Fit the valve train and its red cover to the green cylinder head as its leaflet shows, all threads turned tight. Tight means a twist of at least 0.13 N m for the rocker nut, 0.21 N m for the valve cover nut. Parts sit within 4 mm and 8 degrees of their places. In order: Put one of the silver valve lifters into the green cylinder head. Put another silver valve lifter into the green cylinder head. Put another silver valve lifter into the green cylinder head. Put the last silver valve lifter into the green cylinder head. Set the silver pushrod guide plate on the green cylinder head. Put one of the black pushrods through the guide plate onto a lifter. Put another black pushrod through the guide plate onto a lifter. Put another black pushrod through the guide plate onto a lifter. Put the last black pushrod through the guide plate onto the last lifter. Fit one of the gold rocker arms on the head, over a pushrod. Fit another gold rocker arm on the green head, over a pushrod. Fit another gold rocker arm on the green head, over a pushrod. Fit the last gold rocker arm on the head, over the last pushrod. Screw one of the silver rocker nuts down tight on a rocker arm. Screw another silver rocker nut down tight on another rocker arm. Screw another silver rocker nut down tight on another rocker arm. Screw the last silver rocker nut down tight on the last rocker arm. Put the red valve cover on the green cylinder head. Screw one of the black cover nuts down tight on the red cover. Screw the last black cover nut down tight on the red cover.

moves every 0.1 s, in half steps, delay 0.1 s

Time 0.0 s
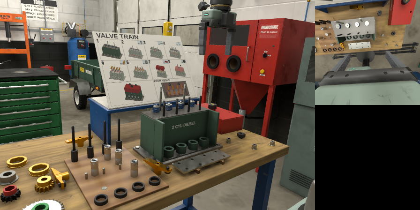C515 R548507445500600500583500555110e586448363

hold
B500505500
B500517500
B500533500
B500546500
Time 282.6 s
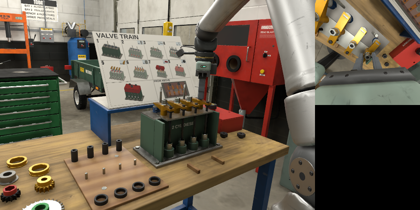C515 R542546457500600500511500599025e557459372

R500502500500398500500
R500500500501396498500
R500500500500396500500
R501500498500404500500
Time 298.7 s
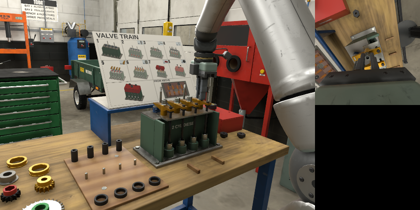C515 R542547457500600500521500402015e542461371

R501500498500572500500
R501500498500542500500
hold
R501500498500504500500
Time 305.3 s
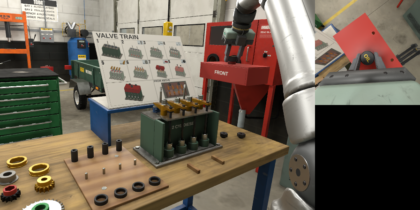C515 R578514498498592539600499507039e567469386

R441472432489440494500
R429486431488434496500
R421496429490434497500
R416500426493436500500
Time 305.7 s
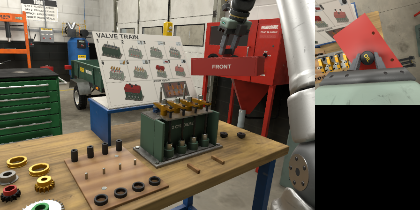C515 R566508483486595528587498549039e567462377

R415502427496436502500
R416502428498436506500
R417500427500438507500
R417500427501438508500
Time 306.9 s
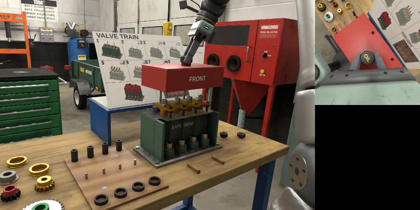C515 R524514446460592497493500600039e564452359

hold
R500498500
R500500500502502501500
R500504500502506501500
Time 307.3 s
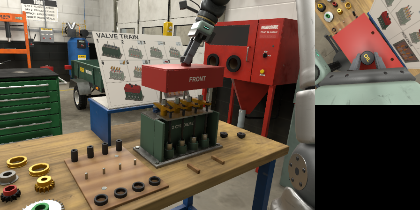C515 R524514446460592497493500600039e564452359

R502506501
R500506500
R500506500
R501506498
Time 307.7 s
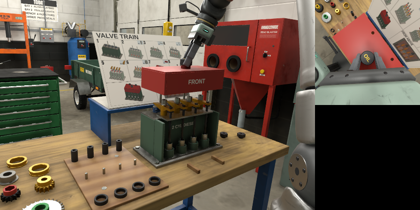C515 R524517446460591499496500600039e564452359

R501506498
R501506498
R500506500
R502506501
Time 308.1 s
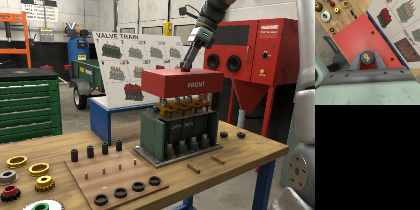C515 R524519446460591499496500600039e564452359

R500506500
R501506498
R501506498
R501506498
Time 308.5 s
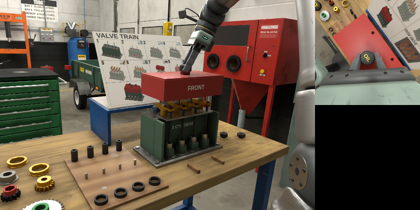C515 R524522446460591499496499600039e564452359

R500506500
R500506500
R502506501
R501506498
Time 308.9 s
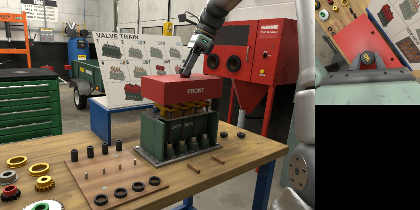C515 R524524446460591499496499600039e564452360

R501506498
R501506498
R502506501
R502506501
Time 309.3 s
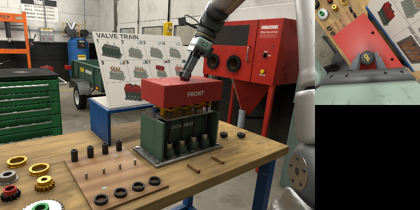C515 R524527446460591499496500600039e564453360

R501506498
R501506498
R500506500
R500506500
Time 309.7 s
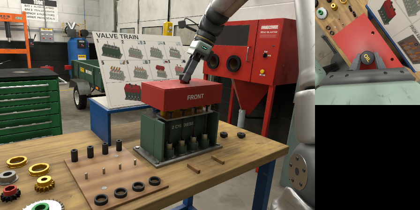C515 R524529446460591499496499600039e564453361

R501506498
R501506498
R500506500
R500506500
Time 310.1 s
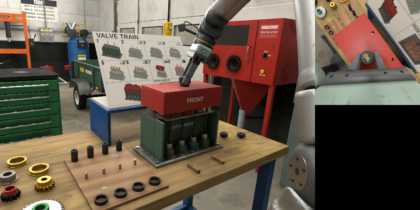C515 R524531446460591499496499600039e564453361

R501506498
R501506498
R502506501
R502506501
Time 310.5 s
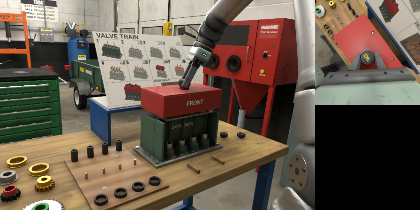C515 R524534446460591499496499600039e565453362

R501506498
R501504498
R500504500
R500506500
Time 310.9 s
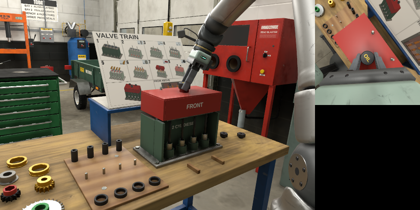C515 R524536446460591499496500600039e565454363

R501508498
R501506498
hold
R500496500
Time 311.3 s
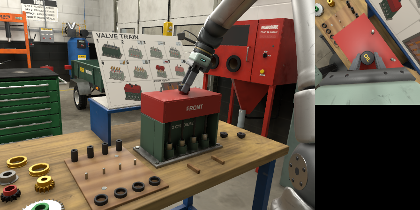C515 R524538446459591499496499600039e565454363

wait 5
R500500500500500500515
hold
hold
hold
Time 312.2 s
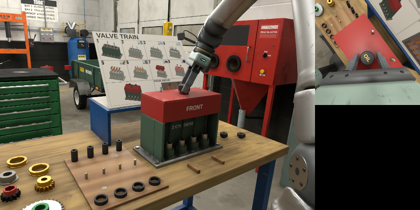C515 R524538446459591499496499600054e565454363

R503498500
R510482500
R522464504
R544466521502496497500
R565478540503492492497
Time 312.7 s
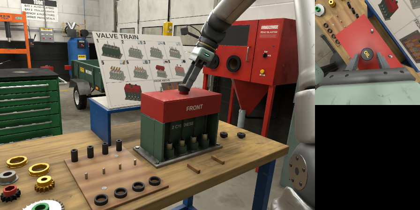C515 R527533447460592499495499600054e565454362

R577490554504490488500
R585496560504490485500
R587508561504488485500
R585520563505488484497
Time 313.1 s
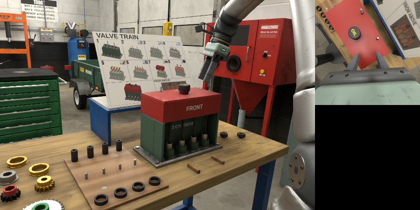C515 R545530459469595499487497599051e568458370

R577542557506486482500
R569562548506486482500
R558580539505488484500
R546590532502488484500
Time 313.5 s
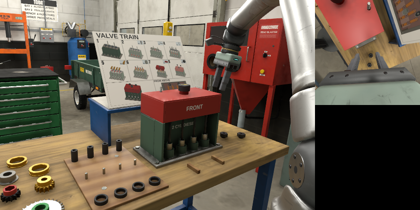C515 R562541471481598500476496597048e572466381

R533598526502488484500
R527600518503488487496
R526600515503488487500
R525598517503488487500
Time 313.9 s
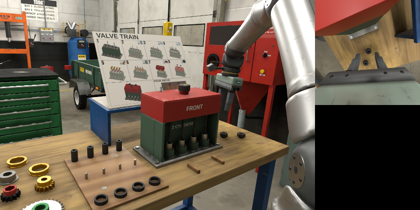C515 R569563476492600499467498594044e573474390

R519582512501490488500
R514560508502494491500
R508532506
hold
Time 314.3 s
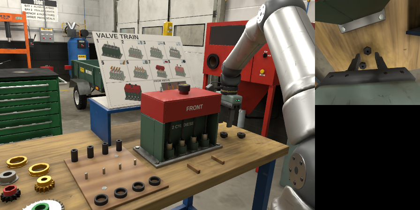C515 R573580479499600500461500592044e572482397

R500498500501500498500
hold
R500502500
R501514498500498500500
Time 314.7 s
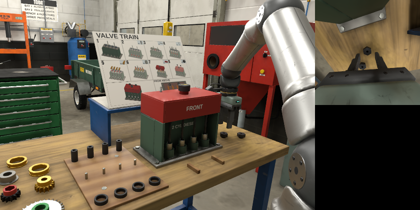C515 R573580479500600500461500592044e572482397

R500528500
R498534499500498500500
R498536499
R500532500
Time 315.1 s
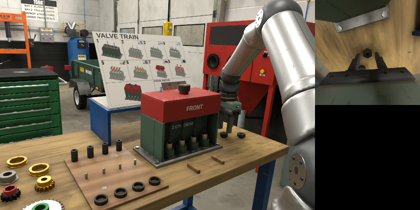C515 R573586479500600500459500591044e572484399

R500530500
R501518498
R500506500
hold
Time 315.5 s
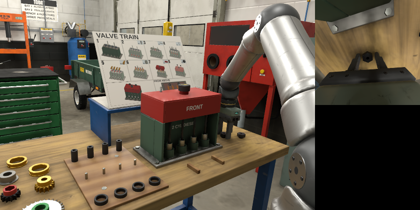C515 R573591479500600500459500591044e573487400

R500500500500500500460
R500500500500500500460
R500500500500500500472
hold
R500488500
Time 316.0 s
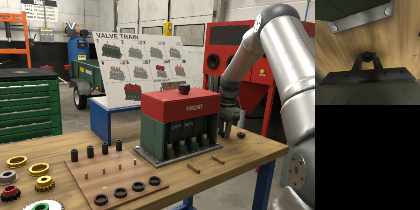C515 R573591479500600500459500591028e573487401

R500468500
R494446498500494500500
R486428495500486500500
R480414490500480500500
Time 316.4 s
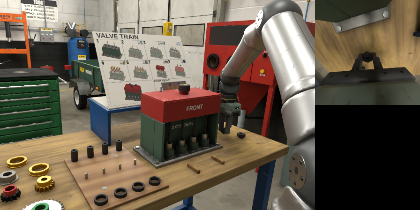C515 R573585479500600500458500591028e572484398

R476408489499476502500
R471404488497472500500
R473404489498472499500
R470404490500472500500
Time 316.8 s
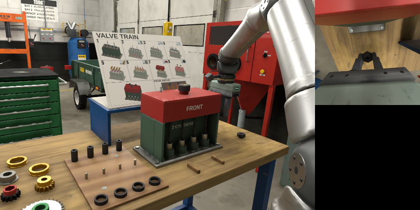C515 R568564476500600500442500581028e571475391

R471404488500474500500
R465408486500472500500
R456412482500470500500
R444422477499468502500
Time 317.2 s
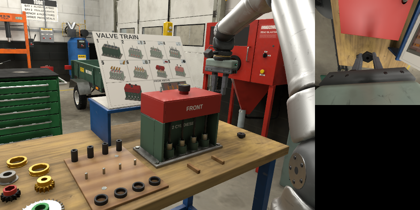C515 R561543474500600501426500567028e569468385

R431436472497466500500
R420452469498468499500
R411470465500470500500
R408486462500470500500
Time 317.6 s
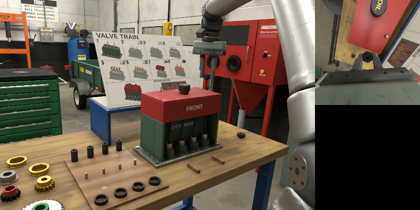C515 R546528468500600500411500546028e565464379

R408498462500470500500
R408504462500472500500
R406506461499474502500
R407508464499474502500
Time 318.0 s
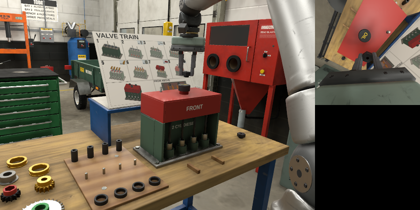C515 R525527459501600500403501525028e559461375

R416510466500476500500
R435516473500482500500
R465524486502490501500
R488526496500496503500
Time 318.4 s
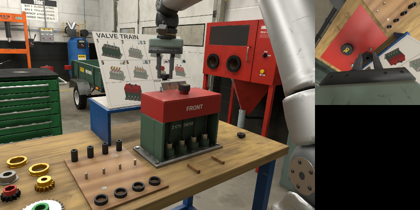C515 R507529452501600500400501508028e553461375

R497514498
R500502500500500500500
R500500500
hold
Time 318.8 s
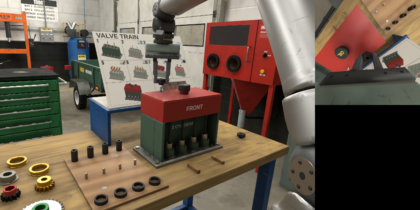C515 R505533451500600500400500506028e553461375

R500500500
hold
R500504500
R500508500
R500510500
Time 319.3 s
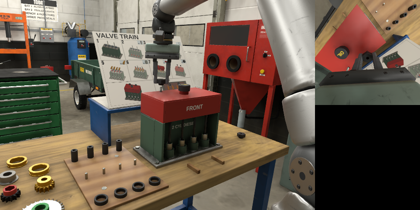C515 R505533451500600500400500506028e553461375

R502512501
R502512501
R500510500
R500510500
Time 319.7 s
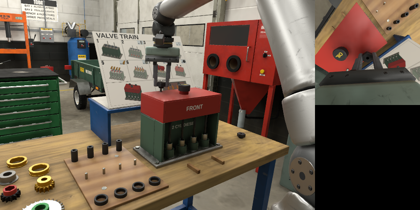C515 R506536451500600500400500506028e553462375

R500510500
R500510500
R500510500
R500508500
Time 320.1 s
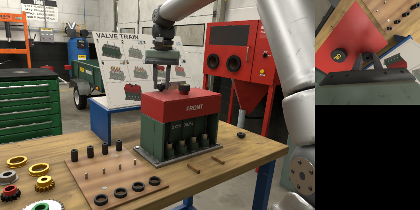C515 R505538451500600500400500506028e553462376

hold
hold
R500502500498514499500
R500500500498532499500
R500500500500550500500
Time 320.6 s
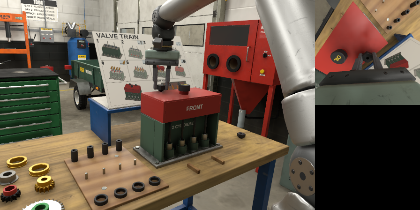C515 R505538451500600500401500514028e552462376

R500500500500564500500
R500500500500582500500
R500500500500596500500
R500500500498602499500
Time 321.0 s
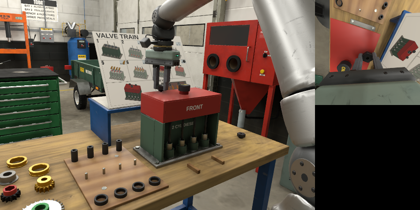C515 R505538451500600500423500564028e550461374

R500500500500604500500
R500500500500602500500
R500500500498602499500
R500500500498604499500
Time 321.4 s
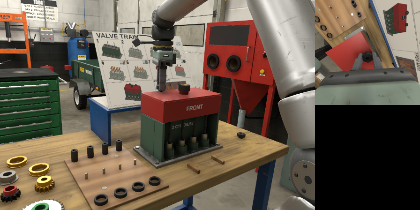C515 R505538451500600500491500600028e546461372

R502500501498604499500
R502500501498602499500
R500500500500602500500
R500500500500604500500
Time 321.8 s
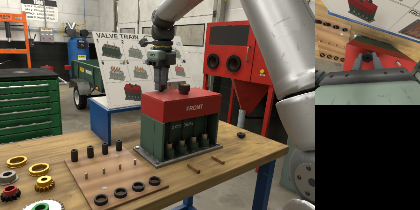C515 R505538451500600500565500576028e542461371

R500500500498604499500
R500500500500602500500
R500500500500602500500
R500500500500604500500
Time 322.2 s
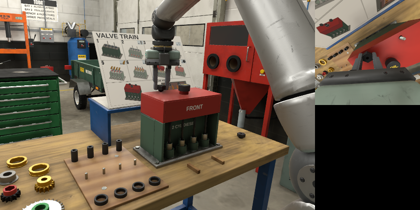C515 R505538451500600500600500506028e538461369

R500500500500604500500
R500500500500602500500
R500500500501602498500
R500500500500604500500
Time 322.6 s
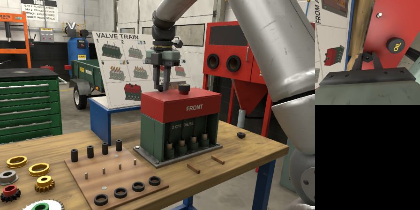C515 R506539451500600500574500433028e535462368

R500500500500604500500
R500500500500602500500
R500500500500602500500
R500500500500604500500
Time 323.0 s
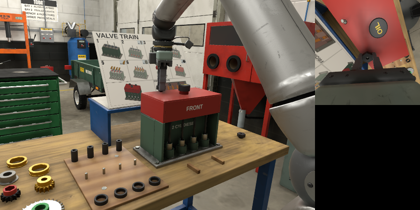C515 R506539451500600500504500400028e531462366

R500500500500598500500
R500500500500564500500
R500500500500530500512
hold
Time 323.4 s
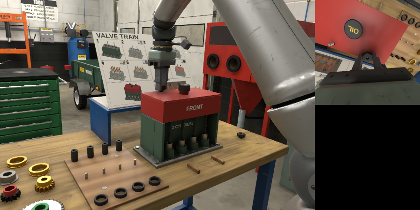C515 R506539451500600500447500415028e527463365

R500500500500502500500
hold
R500500500500492500500
R500500500500456500500
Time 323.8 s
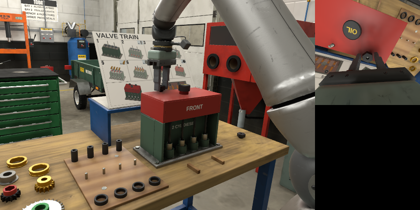C515 R506539451500600500446500416040e526463365

R500500500500416500500
R502500501500400500500
R500500500500398500500
R500500500500398500500
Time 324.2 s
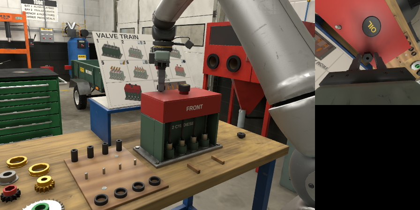C515 R506539451500600500505500400040e530462366

R500500500500396500500
R500500500500396500500
R500500500500396500500
R500500500500398500500
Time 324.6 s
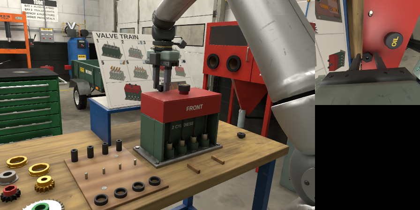C515 R506539451500600500575500434040e534461367

R499500502500398500500
R500500500500398500500
R500500500500396500500
R500500500498396499500
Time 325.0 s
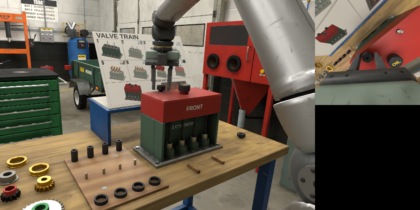C515 R506539451500600500600500508040e538461369

R500500500498398499500
R500500500500398500500
R500498500500398500500
R498500499500396500500
